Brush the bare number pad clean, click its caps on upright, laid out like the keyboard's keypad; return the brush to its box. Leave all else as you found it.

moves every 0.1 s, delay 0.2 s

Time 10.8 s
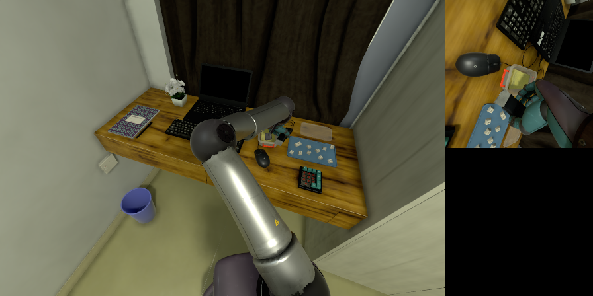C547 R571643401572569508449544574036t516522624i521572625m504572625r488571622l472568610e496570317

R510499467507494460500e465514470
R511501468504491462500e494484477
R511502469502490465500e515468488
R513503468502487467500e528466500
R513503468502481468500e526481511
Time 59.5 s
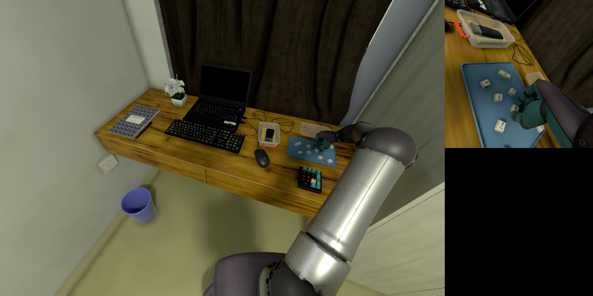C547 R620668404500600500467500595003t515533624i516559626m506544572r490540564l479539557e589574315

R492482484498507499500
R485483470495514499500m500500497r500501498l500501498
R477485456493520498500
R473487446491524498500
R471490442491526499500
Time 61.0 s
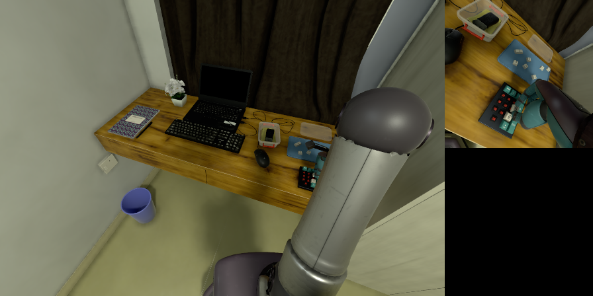C547 R599659360492597478533524591003t515534624i516559626m506544567r491541559l479541553e555541298

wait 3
R500502499500501500500
R500504500500503500500
R500506500
R500506500500502500500t502507499r499501499
R500506499
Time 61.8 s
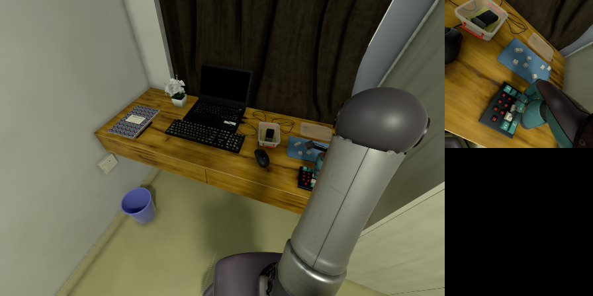C547 R599660360491597477535525591003t515534624i516559626m506544567r491541559l479541553e555542299

R500505499501501500500
R500504499
R500503499
R500502499
hold
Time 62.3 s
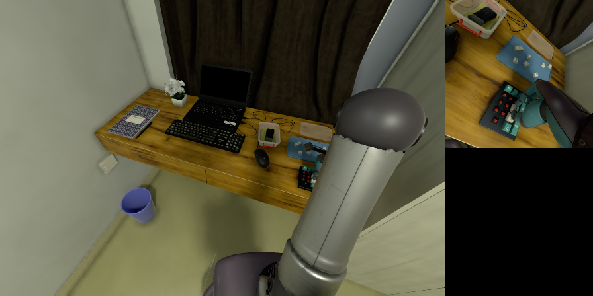C547 R599663360491597478536524590003t516534625i516559626m506544567r490542559l479541553e556542300

hold
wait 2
Rt500503499i500497499
Rt500501500i500500501
Rt500498500i500502500
Rt500496500i499504500
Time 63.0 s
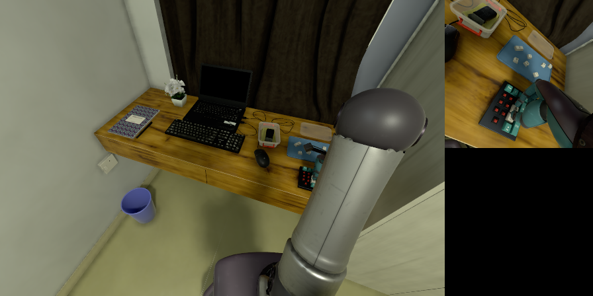C547 R599663360491597478536524590003t516533625i516558625m506544567r490542559l479541553e556543301

Rt500494499i499508499m500500502r500500502l500500501
Ri499509499m500501503r500500503l500498503
Rt500496499i499508500m500501504r500500504
Ri499507501m500501503l501498503
R500497500t500499500r500500502l501499502
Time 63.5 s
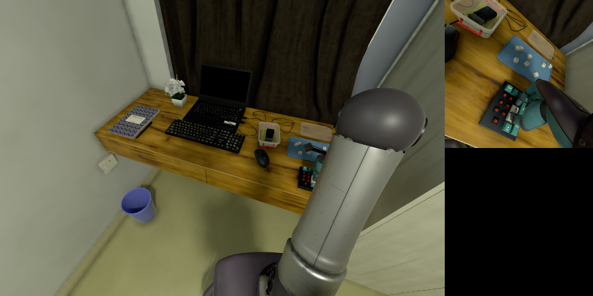C547 R599663360491597478536524590011t515528624i515563624m506544568r490541560l478540554e556543300

R500490500500499500500t500501500m500500502r500500502
R499486495500498500500i499506501l500500501
R497486485500497500500t500502501r500500502l500500501
R496493481500497500500i500498500m500499501r500499501
R498504487t500501500i501496500r500499501l500501501
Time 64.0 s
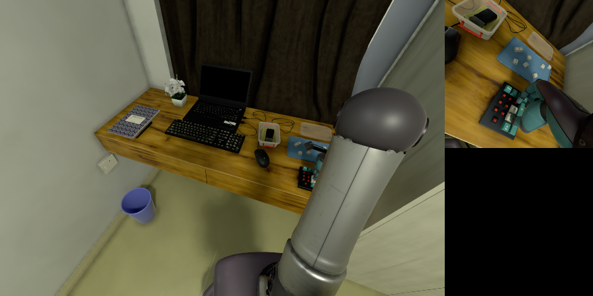C547 R599661360491597478535524590016t515526624i515569625m507545572r490541564l479538558e555542299

R499512494m500499501r500499501
R500515499i500497500m500499501
R500512499
hold
Ri499503501
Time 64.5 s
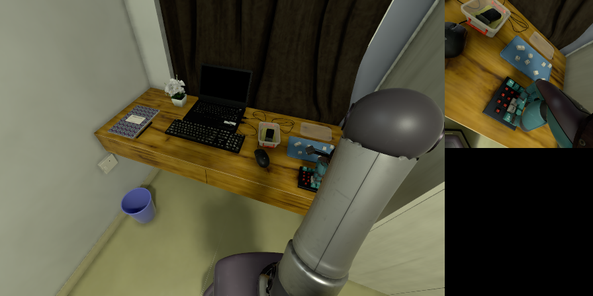C547 R599661356492597478533523592011t515528624i516564625m507544573r490540566l478539559e557540296

Ri499505501
Ri499506502
hold
Ri499507502
Ri499508502
R498504495e495502505
R498495495i498509503e491499501
R499491498
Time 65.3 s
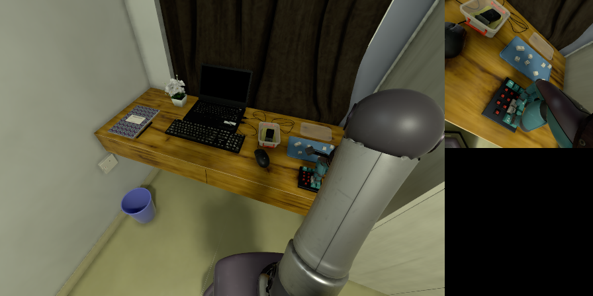C547 R599662357492598479533522592010t516528624i516562624m507543574r490540566l478539559e557541296

R501492503500501500500i499507502
R504494516502504499500
R507495530504508498500i500498499
R511496544506511497500i501495498
R512497553508512496500i501495498
